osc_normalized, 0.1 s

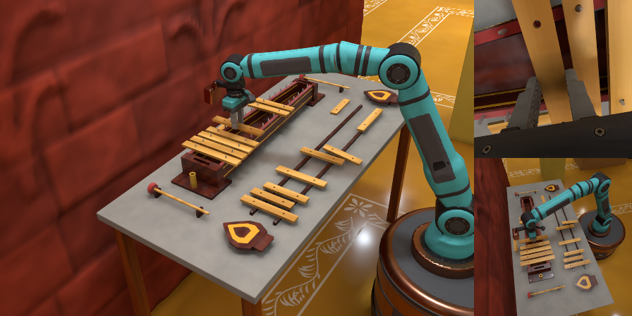R 850 -190 890, 0 0 -100, 50 87 0, 29. Base. Camera 643 1367 1800, 11 -82 -56, -99 -10 -5

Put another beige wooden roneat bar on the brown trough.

[-0.004, -0.002, -0.017, 0.000, 0.000, 0.000, 1.00, 0.000, 0.000, 0.000]
